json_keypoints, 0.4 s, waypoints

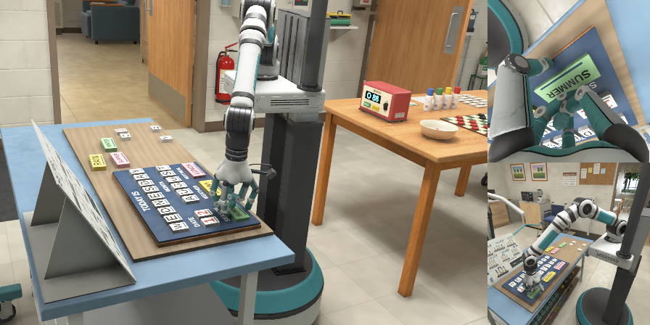R 342 583 45, 2 1 -100, 99 14 2, 51, tips 0 -52 146, -20 7 93, 15 19 145, -14 19 146, 13 4 122. Base. Camera 769 1767 684, -33 -87 -37, -94 33 7
{"arm": {"points": [339.3, 582.3, 165.1, 307.0, 578.2, 44.4, 376.8, 588.3, 45.9], "thumb": [0.0, -51.7, 145.9], "index": [-19.6, 6.9, 93.0], "middle": [14.5, 19.3, 145.3], "ring": [-14.3, 19.3, 145.5], "little": [13.1, 4.3, 122.1]}, "base": [0.0, 0.0, 0.000]}

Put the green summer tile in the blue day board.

{"arm": {"points": [339.4, 582.2, 165.1, 308.1, 578.2, 44.4, 376.0, 588.0, 45.9], "thumb": [0.0, -44.5, 145.5], "index": [-19.5, 6.7, 93.4], "middle": [15.9, 20.7, 146.2], "ring": [-14.8, 20.8, 146.6], "little": [13.8, 5.0, 120.8]}, "base": [0.1, 0.1, 0.000]}
